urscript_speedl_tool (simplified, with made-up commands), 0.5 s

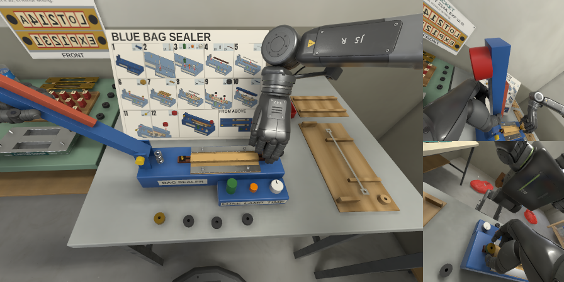R 143 356 263, 0 100 1, -16 1 -99, 18, tips 14 24 124, 15 70 125, 6 44 74, -10 40 66, -22 39 59. L -291 204 246, 98 17 4, 4 0 -100, 16, tips 15 -25 124, 15 -66 126, 6 -45 62, -10 -43 55, -22 -41 51. Base. Head -4 40. Camera 446, 1 77 64, 100 -1 0

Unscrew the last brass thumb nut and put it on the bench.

right: speedl(in_tool([0.001, 0.001, -0.001, 0.01, 0.00, 2.22]), a=5)
right: rq_move(209)
right: set_thumb([0.000, 0.000, 0.000])
right: set_index([0.000, 0.000, 0.000])
right: set_middle([0.000, 0.000, 0.000])
right: set_ring([0.000, 0.000, 0.000])
right: set_little([0.000, 0.000, 0.000])
left: speedl(in_tool([0.001, 0.000, 0.001, 0.00, 0.00, 0.00]), a=5)
left: rq_move(252)
left: set_thumb([0.003, 0.000, 0.000])
left: set_index([0.000, 0.000, 0.000])
left: set_middle([0.000, 0.000, 0.000])
left: set_ring([0.000, 0.000, 0.000])
left: set_little([0.000, 0.000, 0.000])
set_base([0.000, 0.000, 0.000])
set_head([0.00, 0.00])
